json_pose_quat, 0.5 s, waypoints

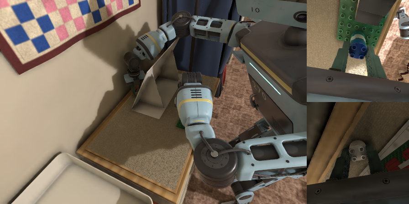R 604 -368 31, 0 -1 -100, -97 -25 0, 30. L 374 -78 79, -1 1 -100, -86 52 1, 30. Base. Camera 531 410 668, -2 -72 -69, -99 9 -7
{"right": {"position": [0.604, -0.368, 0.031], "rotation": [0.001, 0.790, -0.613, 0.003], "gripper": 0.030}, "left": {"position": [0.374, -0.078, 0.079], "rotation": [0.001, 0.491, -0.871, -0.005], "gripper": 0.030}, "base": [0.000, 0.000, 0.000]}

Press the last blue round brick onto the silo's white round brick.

{"right": {"position": [0.604, -0.368, 0.030], "gripper": 0.000}, "left": {"position": [0.375, -0.077, 0.061], "rotation": [0.001, 0.491, -0.871, -0.003], "gripper": 0.000}}
